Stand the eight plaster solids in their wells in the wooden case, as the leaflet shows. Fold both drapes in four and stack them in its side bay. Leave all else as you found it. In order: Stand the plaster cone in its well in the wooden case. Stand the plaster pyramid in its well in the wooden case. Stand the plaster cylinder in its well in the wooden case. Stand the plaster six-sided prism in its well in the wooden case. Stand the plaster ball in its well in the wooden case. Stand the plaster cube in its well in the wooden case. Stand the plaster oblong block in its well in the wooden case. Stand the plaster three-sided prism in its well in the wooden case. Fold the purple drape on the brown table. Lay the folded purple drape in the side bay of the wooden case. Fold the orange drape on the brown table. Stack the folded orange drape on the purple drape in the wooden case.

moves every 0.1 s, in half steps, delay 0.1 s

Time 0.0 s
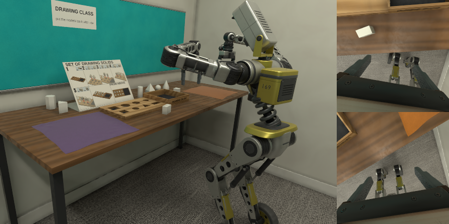C518 R602546649500600500583500556110e672503662 L539561594500600500583500556110e506517531

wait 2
R498500496496502502500
R495500487493504504500
R491502480489508506500e504498498
R489502473483510506500e506494497
R485498466478514509500e508498500
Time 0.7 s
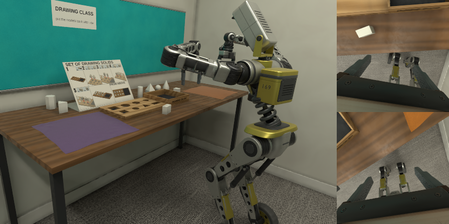C518 R601546646497600493585506552110e673503662 L539561594500600500583500556110e506518531

R483494459473518511500e510502501
R480492454468522511500e511502500
R474486448462526514500e513500498
R470476444457532514500e517500500
R467466444451536511500e517502500
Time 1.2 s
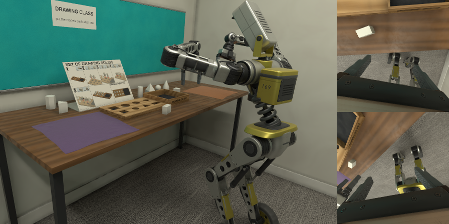C518 R595544634482592467592528528110e675502662 L539561594500600500583500556110e506518531

R465456447447540510500e517502500
R459446453439544509500e520504499
R455434460435548508500e521502498
R451424473431554503500e521502498
R449416490424556499500e524504498
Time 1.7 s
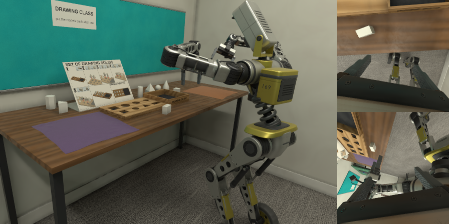C518 R584529621454562436589535470110e680503661 L539561594500600500583500556110e506517531

R449412513418558497500e524504498
R450410535412562494500e525506496
R452414559406564491500e525506496
R457426583403564489500e525506496
R466442606401564486500e525506496
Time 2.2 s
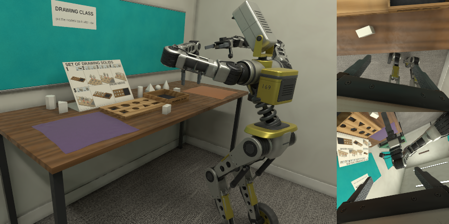C518 R570505630419513443553479418110e686503660 L539561594500600500583500556110e506518531

R478462622396562485500e525508496
R490486636392564483500e527508495
R504514641391564482500
R521542641391564482500
R536566636392564480500e525508494
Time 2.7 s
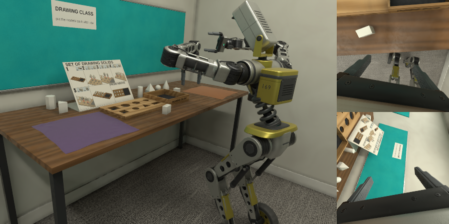C518 R567501665400498499502406465110e693505659 L539561594500600500583500556110e506518531

R550588624393566479500e522506494
R565602606397566478500
R577606584406566477500
R587602565416564476500
R589592546426560474500
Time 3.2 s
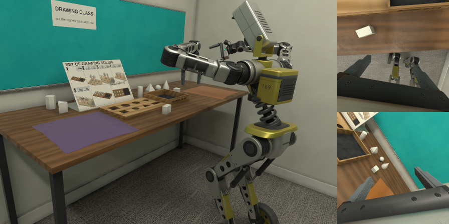C518 R584527694418540542492421560110e699507657 L539561594500600500583500556110e506518531

R590580530436556475500
R590568516443550473500
R588554506450544472500
R583540499457540473500e503502500
R579530492461538474500e501504501
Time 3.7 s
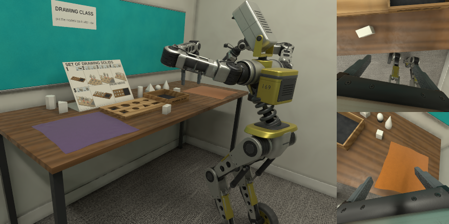C518 R609546699454580539517465592110e702507656 L539561594500600500583500556110e506518531

R573522487464534474500e499502501
R566514483468528475500
R560508480471524478500
R556502479474520481500
R549500477477518481500
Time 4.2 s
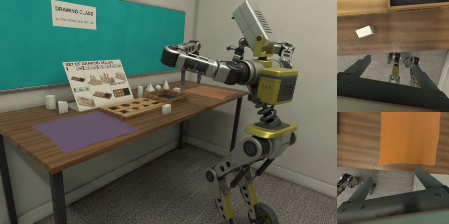C518 R628551695482596520538488592110e703508656 L539561594500600500583500556110e506518531

R542498479478514482500
R535496481481512485500
R529496484486510489500
R524496487488508492500
R517496488491506492500
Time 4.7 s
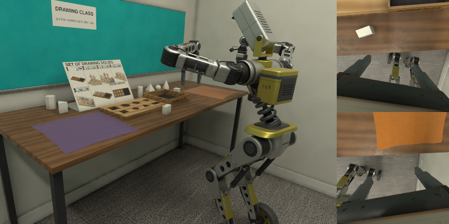C518 R638550689497600504549498587110e703507656 L539561594500600500583500556110e506518531

R510496493494502495500e499508504
Re500506503
R503502500
hold
hold
hold
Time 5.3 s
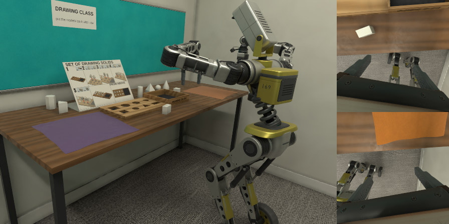C518 R640549688500600500550500587110e703508656 L539561594500600500583500556110e506517531

B499500503
B498500513
B495500527
R497498500 L499500499 B492500540
B490500551
R499500499 L500500497 B489499561
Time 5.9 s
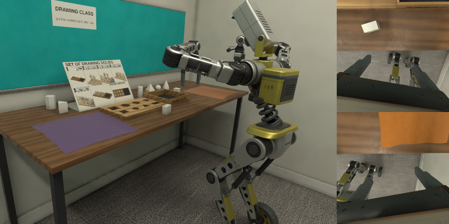C518 R631549687500600500543500590110e696508659 L537561585500600500578500562110e509517520

B487499568
B486499572
R499498499 B486499573
B487499572
B488499567
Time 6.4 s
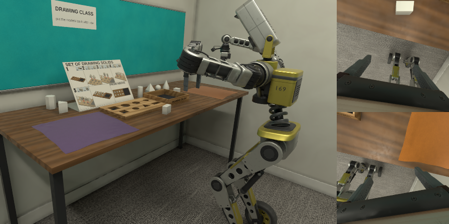C518 R601549677500600500519500598110e671507667 L537561554500600500560500580110e526518484

B489499560
R501500501 B490500550
B493500539
R501500501 B496500526
B498500512
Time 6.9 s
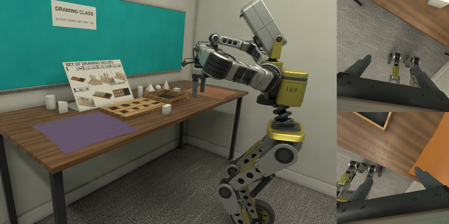C518 R579549663500600500498500600110e650507669 L543561530500600500542500591110e546518459

R503502503 L500500503
hold
L499500501
hold
hold
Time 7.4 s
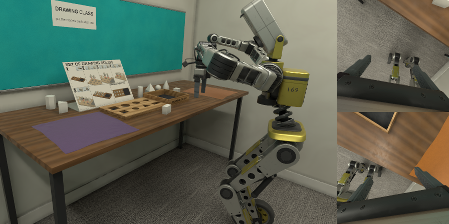C518 R578549662500600500496500600110e648508669 L543561528500600500540500592110e548517457

hold
B502500502
B510500511
B522500525
R494502500 B535501540
B545502552
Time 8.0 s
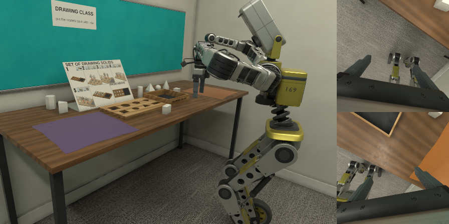C518 R570549661500600500492500600110e640508671 L540561526500600500537500593110e548517455

L499502499 B554503561
R499500499 L500500497 B559504568
B562504572
B561504571
B558504567
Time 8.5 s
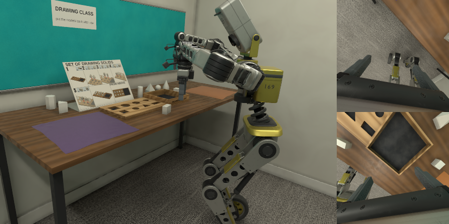C518 R515549649500600500469500595110e581508675 L518561511500600500514500599110e543518444

B553504561
B545502552
L500500500 B534501540
B521501526
B509501511
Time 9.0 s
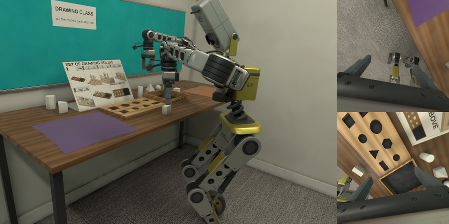C518 R469550627500600500449500586110e529508666 L502561493500600500492500600110e541518433

R504498501 L501500501
hold
R500500503
L500500500
hold
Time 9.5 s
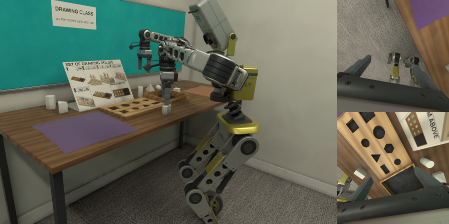C518 R467549625500600500448500585110e525508665 L501561491500600500490500600110e541518432

hold
hold
R495504523501510501500
R490510548501520501500
R485516568500526503500
R483518580502532504500
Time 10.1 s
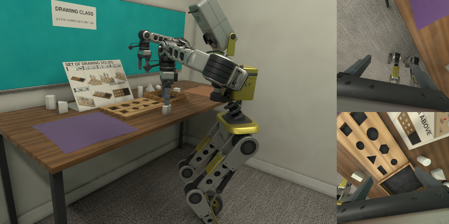C518 R465551632499600500456499590110e526509667 L501561491500600500490500600110e540517432

R485518585503536506500
R490518587503536506500e520514516
R494518585502536504500
R498518584503536506500
R504520583504536504500
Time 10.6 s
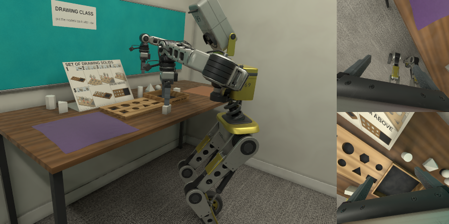C518 R462556655495600503489497599110e532515672 L501561491500600500490500600110e540518432

R507520580504534504500
R511518576503534503500
R516516573502536504496
R520516572503536506500
R523518569503536506495
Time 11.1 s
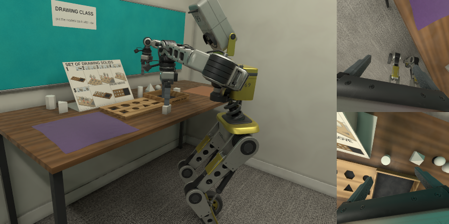C518 R465561676493599507522494597106e538521676 L501561491500600500490500600110e540518432

R527518567504534504500
R533518567503534503500
R536516567502536504500
R539518567503536506496
R540518565504536504500
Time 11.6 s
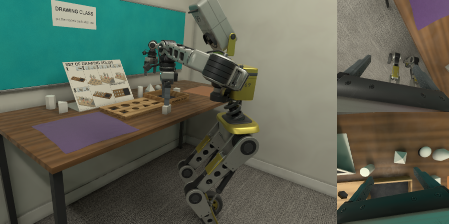C518 R473566695492599512554494584101e546528679 L501561491500600500490500600110e540518432

R540518565503536503500
R540518565502534504500
R542518567503534506497
R540518568503536506500
R539518567503536503500
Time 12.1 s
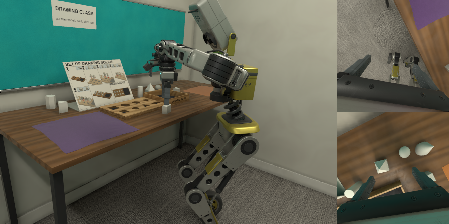C518 R485571713493598517579495561098e554534681 L501561491500600500490500600110e540518432

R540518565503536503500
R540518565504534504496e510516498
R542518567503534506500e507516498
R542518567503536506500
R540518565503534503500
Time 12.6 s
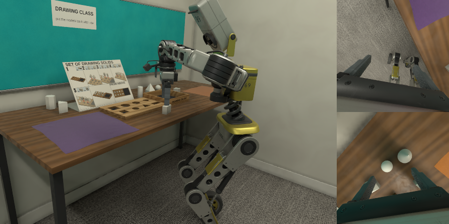C518 R496576731495598521595498531094e557538681 L501561491500600500490500600110e540518432

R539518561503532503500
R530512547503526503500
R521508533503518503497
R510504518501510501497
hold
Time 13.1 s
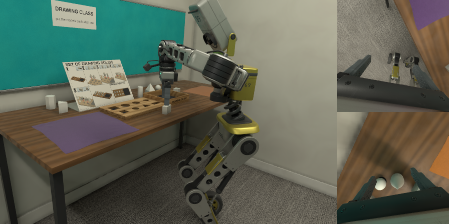C518 R504579744498597523600500508091e555536681 L501561491500600500490500600110e540518432

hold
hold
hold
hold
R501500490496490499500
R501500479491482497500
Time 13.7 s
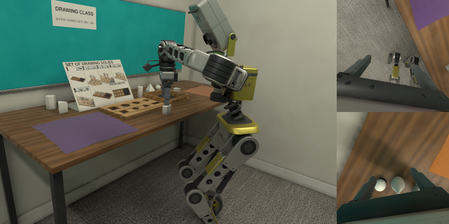C518 R504579744498597523600500508091e555536681 L501561491500600500490500600110e540518432

R502500472490474496500
R503500467487468496500
R503502465486466495500
R503500465486466495500
R505500463484466493500
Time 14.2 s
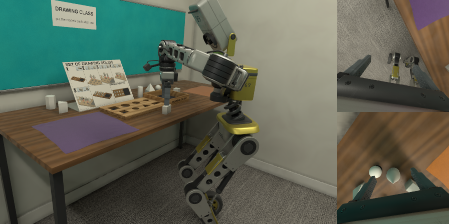C518 R505579736497599512594498535091e558538681 L501561491500600500490500600110e540518432

R505500466486468495500
R503500473487476496500
R504502481491484497500
R501500490496490499500
R500500497
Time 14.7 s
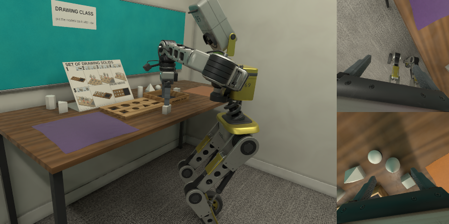C518 R506579729500600501583500556091e558539681 L501561491500600500490500600110e540518432

hold
hold
R500520500
R500540500499502499500
R501558501e506514497
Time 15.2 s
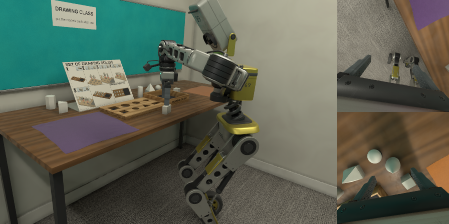C518 R506582729500600500583500556091e559539681 L501561491500600500490500600110e540518432

R500564500
R500562500
R500556500
R500542500e503494500
R500528500e499492501
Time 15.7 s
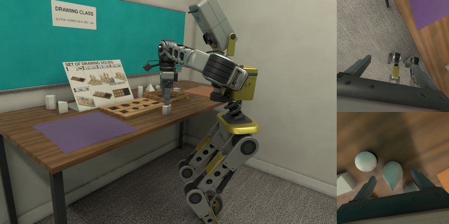C518 R506598729501600499583500556091e559541681 L501561491500600500490500600110e540517432

R500514500e500496500
Re500498500
hold
R500498500500500500460
R500500500500500500460
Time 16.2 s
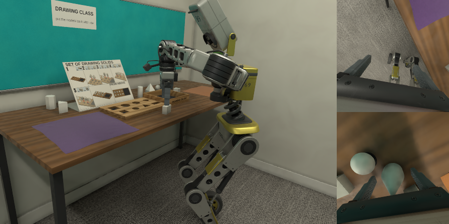C518 R506601729500600500583500556091e559540681 L501561491500600500490500600110e540517432

R500500500500500500460
R500500500500500500460
R500496500500500500490
R500474500500500500490
R499446499500500500490
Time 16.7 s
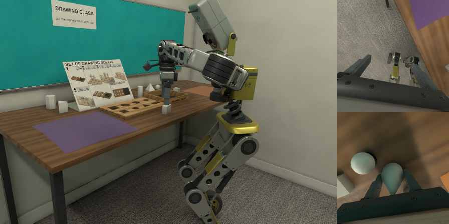C518 R506600729500600499583500556055e559540681 L501561491500600500490500600110e540518432

R490424485
R479420469500496500500
R463440452501484499500
R450464436501472499500
R441478425500466500500
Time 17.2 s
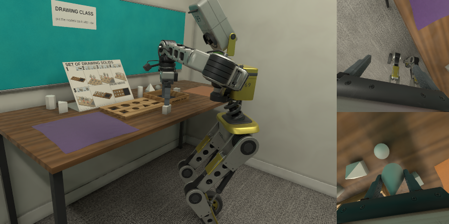C518 R500583721500600500578499562055e559538681 L501561491500600500490500600110e540517432

R438482420499466501500
R437486416497470500500
R438488414499470499500
R441488414500470500500
R442490413499470501500
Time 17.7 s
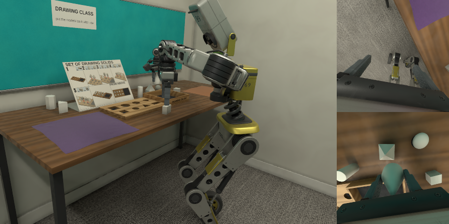C518 R483579698501600500556499583055e553534681 L501561491500600500490500600110e540517432

R445492410499472501500
R448494407500472500500e460472487
R451496407500472500500e456470486
R453498407499474501500e456470483
R458502405499474501500
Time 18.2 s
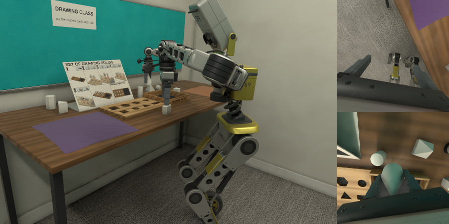C518 R468577673500600501532499595055e541527678 L501561491500600500490500600110e540517432

R459502404500474500500
R460504402500476500500
R463504402500476500500
R465506401497476500500
R465506401499476501500e445478459
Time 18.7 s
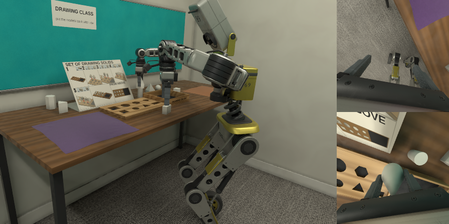C518 R458579646501600501508499600055e527521671 L501561491500600500490500600110e540518432

R466508402499478501500
R466506402500478500500
R466508402500476500500
R465508401499476501500
R467512403499474501500e446496435
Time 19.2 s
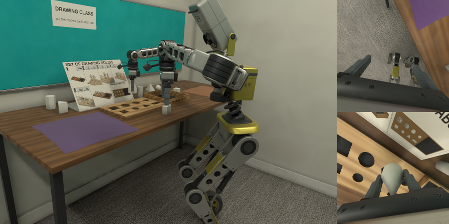C518 R448581619500600501486500599055e511517657 L501561491500600500490500600110e540517432

R468518409500474500500e451498432
R475530427500478500500
R481538447500484500500
R489540473499490501500
R497538489499494501500
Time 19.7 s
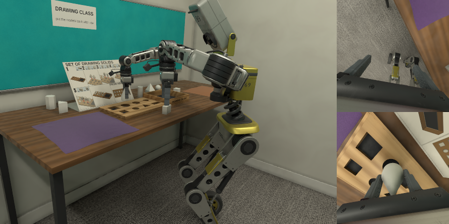C518 R442589599501600501467500594055e499519641 L501561491500600500490500600110e540517432

R500524497500496500500
R500508500
hold
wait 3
R501498501
hold
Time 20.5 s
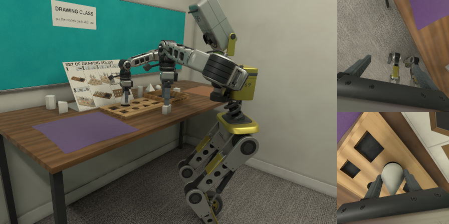C518 R441593598501600500465500594055e498522640 L501561491500600500490500600110e540517432

hold
hold
R500506500499500501500
R501514499
R501518499
R500518500
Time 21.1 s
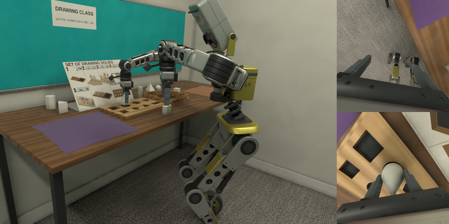C518 R442594599500600500465500594055e498522641 L501561491500600500490500600110e540517432

R500518500
R500518500
hold
R500502500
hold
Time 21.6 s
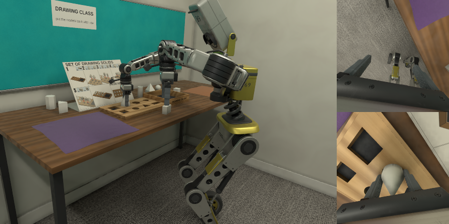C518 R442599598500600500465500594055e497525640 L501561491500600500490500600110e540517432

hold
R500502500500500500513
hold
R500500500
hold
R500484500
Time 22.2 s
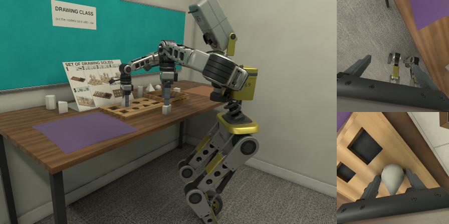C518 R442599598500600500465500594068e497525640 L501561491500600500490500600110e540517432

R500458500e504476501
R502436510e513462510
R508426527500502500500
R514436549500512500503
R520462566500524500500
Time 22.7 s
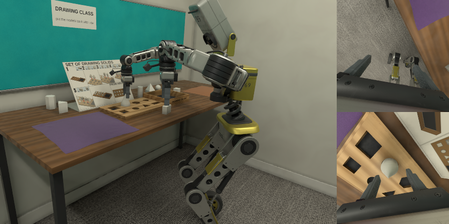C518 R443585602499600500466500594070e500518643 L501561491500600500490500600110e540518432

R524486583500532500500
R528496595500536500500
R531498601501536499505e550504558
R530498602500534500500e555502555
R528500601500532500500
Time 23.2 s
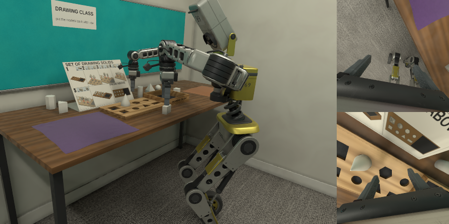C518 R450581627499600500497500600076e512517659 L501561491500600500490500600110e540517432

R530500602500532500500
R530500602501534499504
R530500602501534499500
R530500602500532500500
R528498601500532500500
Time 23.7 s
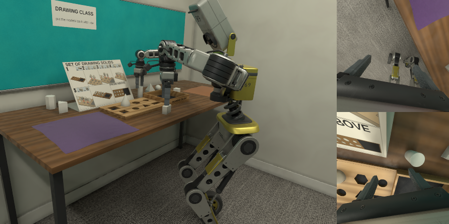C518 R458581655500600500528500596080e527522671 L501561491500600500490500600110e541517432

R531498601500534500505e539510520
R530500602500534500500
R530500602501534499500
R530500602501532499500
R530500600500532500504
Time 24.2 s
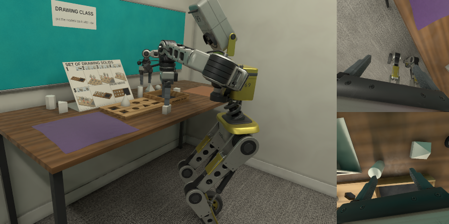C518 R466581683500600500557500582085e538526676 L501561491500600500490500600110e540518432

R530500600500532500500
R525500587503528500500
R519500565503522500500
R511498538500514500500
R502498516
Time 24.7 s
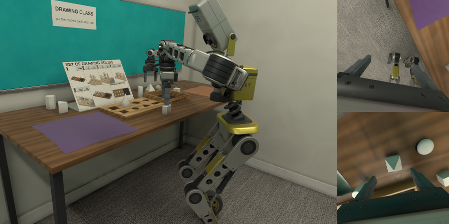C518 R473581705500600500576500565089e540528677 L501561491500600500490500600110e540518432

hold
hold
hold
hold
R500528500
R499558499501500499500
